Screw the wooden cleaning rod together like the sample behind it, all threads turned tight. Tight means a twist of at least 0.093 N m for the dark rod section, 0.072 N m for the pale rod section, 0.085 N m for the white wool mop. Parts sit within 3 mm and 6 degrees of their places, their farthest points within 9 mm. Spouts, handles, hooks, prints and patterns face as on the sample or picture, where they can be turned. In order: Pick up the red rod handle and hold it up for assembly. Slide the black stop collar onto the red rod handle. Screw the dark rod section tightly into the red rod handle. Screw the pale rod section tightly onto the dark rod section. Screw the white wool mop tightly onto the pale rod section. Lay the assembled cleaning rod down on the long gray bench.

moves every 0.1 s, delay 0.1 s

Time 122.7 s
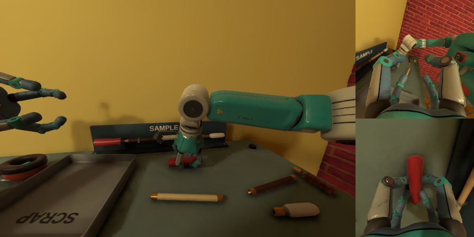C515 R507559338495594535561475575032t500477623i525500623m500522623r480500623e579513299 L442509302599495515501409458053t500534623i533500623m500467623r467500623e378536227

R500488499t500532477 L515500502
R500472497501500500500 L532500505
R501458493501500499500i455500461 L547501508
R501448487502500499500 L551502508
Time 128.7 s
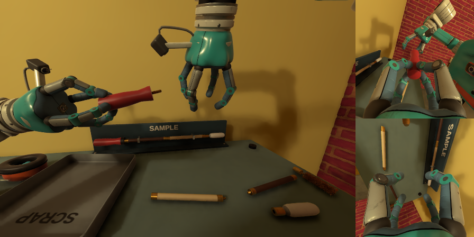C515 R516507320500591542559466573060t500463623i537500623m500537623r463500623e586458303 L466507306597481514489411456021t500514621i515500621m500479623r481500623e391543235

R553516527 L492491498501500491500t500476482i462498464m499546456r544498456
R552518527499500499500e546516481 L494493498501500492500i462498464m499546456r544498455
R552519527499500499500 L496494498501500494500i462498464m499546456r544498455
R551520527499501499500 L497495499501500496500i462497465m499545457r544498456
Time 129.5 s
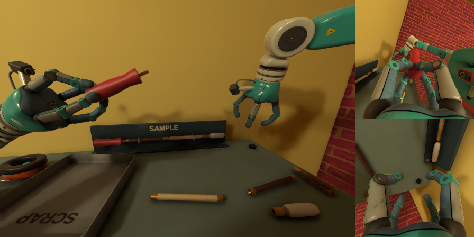C515 R561525344502592539559467574060t500463623i537500623m500537623r463500623e620469287 L462503305593466514476415454021t500513620i514500621m500479623r481500623e397547232

R542529528500501499500 Lt499477484i463497465m498545457r544498456
R538530527 Li463497465m498545457r544498456
R528529522 Li463497465m498545457r544498456
R517524516500500500500 Lt499478484i463497465m498546456r544497456
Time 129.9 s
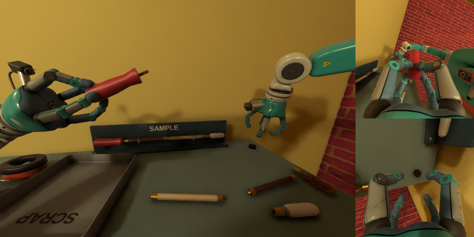C515 R579539356504592538560467573060t500463623i537500623m500537623r463500623e625475283 L462503305593466514476415454021t500513620i514500621m500479623r481500623e397547232

R508515509 Lt499478484i463497465m498545456r544497456
R502507504 Lt499478484i463497465m498545457r544497456
R500502501 Lt499478484i463497466m498545457r544497456
Lt499478484i463497465m498545457r544497456
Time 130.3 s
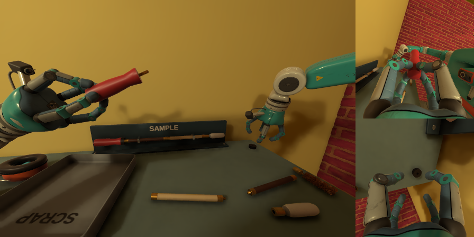C515 R582545360503592538560467573060t500463623i537500623m500537623r463500623e624479284 L462503305593466514476415454021t500513620i514500621m500479623r481500623e397547232

Lt499478485i463497466m498545457r544497456
Lt499478485i463497466m498545457r544497456
R500499499t500503500i497500500m500497500r503500500 Lt499478485i463497466m498545457r544497456
R500502502498500500500t500504500i495500500m500495500r505500500 Lt499478485i463497466m498545457r544497456
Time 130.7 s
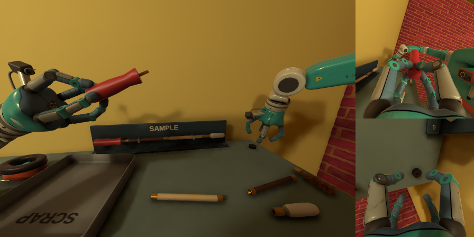C515 R582545360503592538560467573060t500463623i537500623m500537623r463500623e624479284 L462503305593466514476415454021t500513620i514500621m500479623r481500623e397547232

R500506507495500500500t500504500 Lt499478485i463496466m498545457r544497456
R500512512488500501500t500504500i495500500m500495500r505500500 Lt499478485i463496466m498545457r544497456
R501516515482500501500t500504500i495500500m500495500r504500500 Lt499478485i463496466m498545456r544497455
R501518515480500501500t500500501i499500500m500499500r501500500 Lt499479485i463496466m498545456r544497455
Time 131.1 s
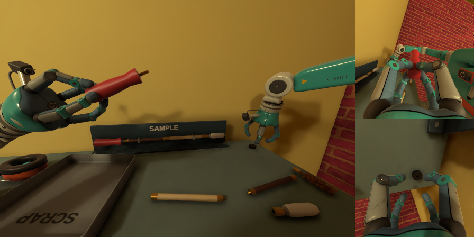C515 R582550364503597526560478577050t500468623i531500623m500532623r468500623e620481288 L462503305593466514476415454021t500513620i514500621m500479623r481500623e397547232

R500519514481500501500t500508498i487500496m500487496r513500496 Lt499479485i463496466m498545456r544497455
R501519510487500501500t500502500i499500500m500499500r502500500 Lt499479485i463496466m498545457r544497455
R501517506493500501500t500510497i486500496m500487496r513500496 Lt499479485i463496466m498545457r544497455
R502512502t500498501i504500502m500504502r496500502 Lt499479486i463496467m498545457r544497456
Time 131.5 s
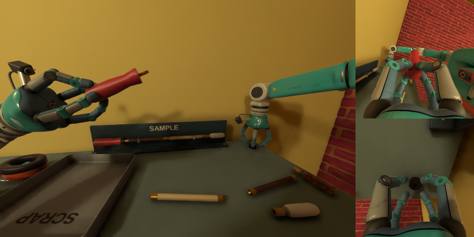C515 R582558368500600502560498580038t500473622i525500622m500525622r475500622e603489298 L462503305593466514476415454021t500513620i514500621m500479623r481500623e397547232

R501506500 Lt499479486i463496467m498545457r544497456
Lt499479486i463496467m498545457r544497456
Ri504500501 Lt499479486i463496467m498545457r544497455
Rt500498501i504500501r497500501 Lt499479486i463496467m498545457r544497455
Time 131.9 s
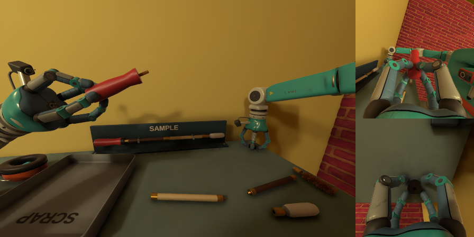C515 R582561369500600501560499580041t500472623i526500623m500527623r473500623e600491300 L462503305593466514476415454021t500513620i514500621m500479623r481500623e397547232

Lt499479486i463496467m498545457r544497455
Rt500502500i498500500m500497500r502500500 Lt499479486i464496467m498545456r544497455
Rt500511500i488500500m500488500r511500500 Lt499479486i464496467m498545456r544497455
Rt500512500r512500500 Lt499479486i464496467m498545457r544497455
Rt500512500i488500500m500487500r512500500 Lt499479486i464496467m498545457r544497455
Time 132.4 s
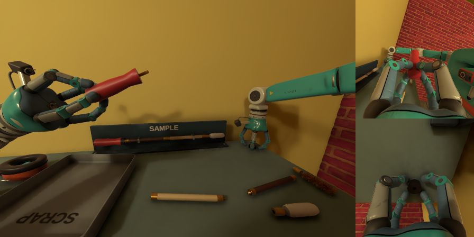C515 R582561369500600501560499580037t500475623i525500623m500525623r475500623e600491300 L462503305593466514476415454021t500513620i514500621m500479623r481500623e397547232

Rt500509498i490500497m500490497r510500497 Lt499480487i464496468m498545457r544497455
Rt500517489i475500484m500473483r525500484 Lt499480487i464495468m498545457r544497455
R501502499499500500500t500528478i461500466m500460464r538500466 Lt499480487i464495468m498545457r544496455
Rt500532473i458500458m500457456r542500458 Lt499480487i464495468m498545456r544496455
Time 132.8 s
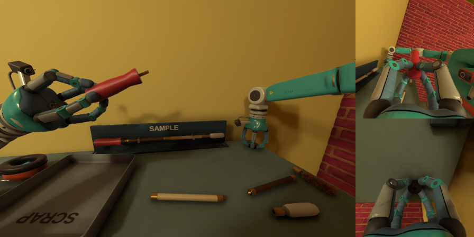C515 R582561369500600501560499580023t500482624i518500624m500518624r482500624e600491300 L462503305593466514476415454021t500514620i514500621m500479623r481500623e397548232

R500499499t500531475i459500460m500458459r541500461 Lt499480487i464495468m498545456r544496455
R500495499i459500461r540500462 Lt499480487i464495468m497545456r544496455
R499488498t500530476m500458460 Lt499480487i464495468m497545457r544496455
R494473494500500502500 Lt499480487i464495468m497545457r544496455
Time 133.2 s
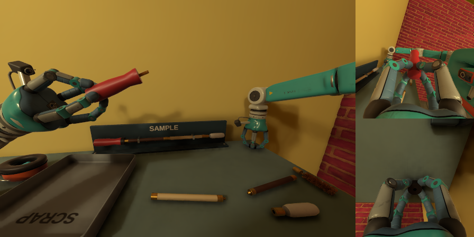C515 R582561369500600500560500580021t500483622i517500622m500517623r483500622e599491300 L462503305593466514476415454021t500514620i514500621m500479623r481500623e397547232

R486458489500500504500 Lt499480487i464495468m497545456r544496454
R478450482499501508500 Lt499480487i464495468m497545456r544496454
R471451476498501512500 Lt499480487i464495468m497545456r544496454
R466454473497500516500 Lt499480487i464495468m497545457r544496454
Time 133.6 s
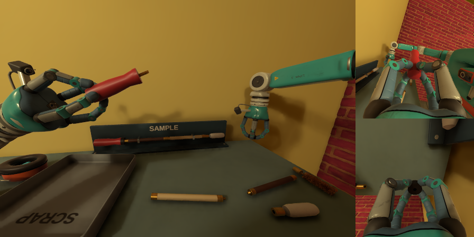C515 R576546364494600500560504580021t500483622i517500622m500517623r483500622e606483297 L462503305593466514476415454021t500514620i514500621m500479623r481500623e397547232

R463457471497500518500 Lt499480487i464495468m497545456r544496454
R462460469497500520500e518490488 Lt499480487i464495468m497545456r544496454
R461462468496500521500e516491489 Lt499480487i464495468m497545456r544496454
R460465468496500522500e514499489 Lt499480488i464495469m497545457r544496454
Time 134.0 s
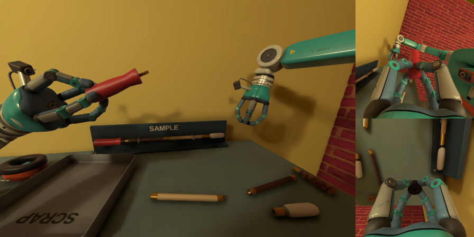C515 R560528352469595497557521579021t500483622i517500622m500517623r483500622e615478292 L462503305593466514476415454021t500514620i514500621m500479623r481500623e397548232

R458467468496500523500e513503490 Lt499481488i464495469m497545457r544496454
R457468469497500523500 Lt499481487i464495469m497545456r544496454
R457470468497500523500 Lt499480487i464495469m497545456r544496454
R455472467496500523500 Lt499480488i464495469m497545456r544496454
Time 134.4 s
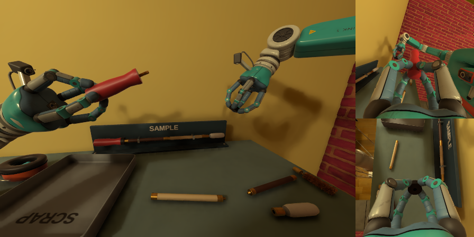C515 R541513339440580492546542578021t500483622i517500622m500517623r483500622e620477288 L462503305593466514476415454021t500514620i514500621m500479623r481500623e397547232

R455474467496500522500 Lt499481487i464494469m497545456r544496454
R453475467497500521500 Lt499481487i464494469m497545456r544496453
R452476468497500519500 Lt499481487i464494469m497545456r544496453
R452479469497500516500e489510509 Lt499481488i465494470m497545457r544496454
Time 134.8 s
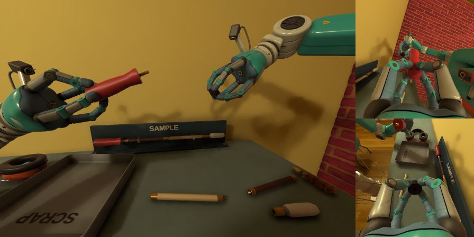C515 R521501325418556489530558576021t500483622i517500622m500517623r483500622e621482287 L462503305593466514476415454021t500514620i514500621m500479623r481500623e397547232

R454482472498500513500e486506511 Lt499481488i465494470m497545457r544496454
R459488476499500510500e484504512 Lt499481488i465494470m497545457r544496454
R465492481499500507500e483503512 Lt499481488i465494469m497545456r544496453
R474497487500500504500e485502510 Lt499481488i465494469m497545456r544496453
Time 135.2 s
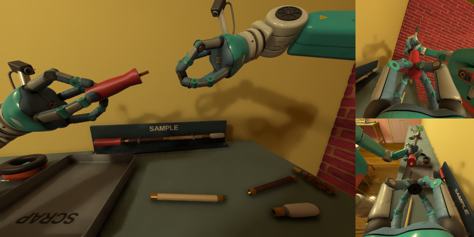C515 R501494313408538488517566574021t500483622i517500622m500517623r483500622e615485291 L462503305593466514476415454021t500514620i514500621m500479623r481500623e397547232

R481499492e488499508 Lt499481488i465494469m497545456r544496453
R489500496e493498505 Lt499481488i465494470m497545457r544496454
R495500498 Lt499481488i465494470m497545456r544496453
Lt499481488i465494470m497545456r544496453
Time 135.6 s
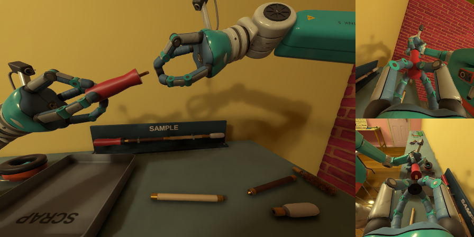C515 R492493310407535487515566573021t500483622i517500622m500517623r483500622e610485295 L462503305593466514476415454021t500514620i514500621m500479623r481500623e397547232

Lt499481488i465494470m497545456r544496453
Lt499482488i465494470m497545456r544496453
Lt499482488i465494470m497545456r544496453
Lt499482488i465494470m497545456r544496453
Lt499482488i465494470m497545456r544496453
R500498499 Lt499482489i465494470m497545456r544496453
R499497500 Lt499482489i465494470m497545456r544496453
R497496501 Lt499482489i465493470m497545456r544496453
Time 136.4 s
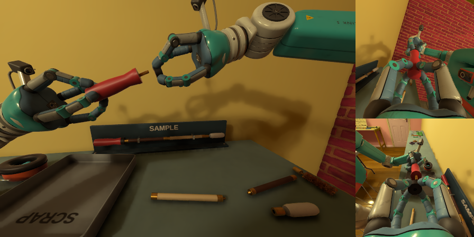C515 R492493310407535487515566573021t500483622i517500622m500517623r483500622e610485295 L462503305593466514476415454021t500514620i515500621m500479623r481500623e397547232

R496496501 Lt499482489i465493471m497545456r544496453
R495497500 Lt499482489i465493471m497545456r544496453
R495498499 Lt499482489i465493471m497545456r544496453
R495499499 Lt499482489i465493471m497545456r544495453
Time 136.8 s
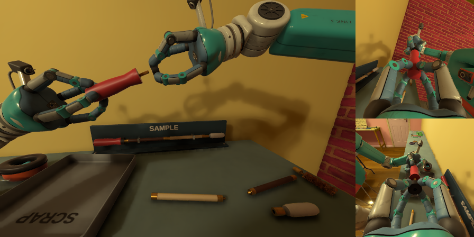C515 R490492310407535487515566573021t500483622i517500622m500517623r483500622e608484296 L462503305593466514476415454021t500514621i515500621m500480623r481500623e397547232

R495499499 Lt499482489i465493471m497545456r544495453
R495500498 Lt499482489i465493471m497545456r544495453
R495500498 Lt499482489i465493471m497545456r544495453
R496500498t500530477m500458459 Lt499482489i465493471m497545456r544495453
